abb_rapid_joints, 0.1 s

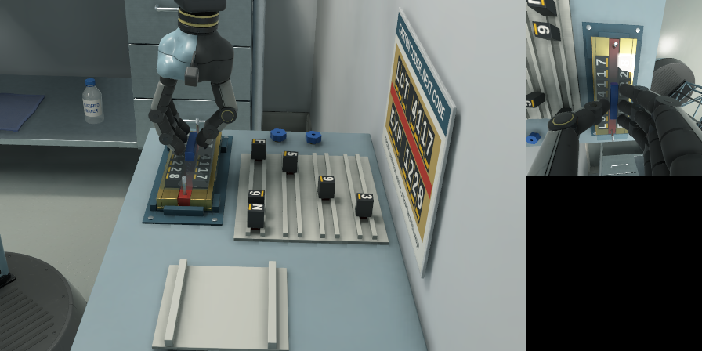R joints -59 56 -50 111 -124 -48 -61, 617 208 81, -7 -5 -100, -79 -61 9, 13, tips 0 -19 176, 30 16 178, 0 17 178, -30 17 178. Torso joints 628. Base. Camera 1296 -446 572, -54 66 -52, 77 64 2
MoveAbsJ [-58.8,56.3,-50.2,110.5,-123.5,-48.3,-61.3], vmax, fine, tool0;
g_MoveTo 12.7;
Set_thumb [0.0,-19.4,175.7];
Set_index [30.3,16.4,178.0];
Set_middle [0.0,16.6,178.1];
Set_ring [-30.3,17.0,178.0];
Set_torso [627.8];
Set_base [0.0,0.0,0.0];

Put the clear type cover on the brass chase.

MoveAbsJ [-61.3,56.7,-52.9,108.7,-123.4,-51.4,-50.8], vmax, fine, tool0;
g_MoveTo 22.8;
Set_thumb [0.0,-26.0,175.7];
Set_index [30.3,22.9,178.0];
Set_middle [0.0,23.6,178.1];
Set_ring [-30.3,23.9,178.0];
Set_base [0.1,0.0,0.0];
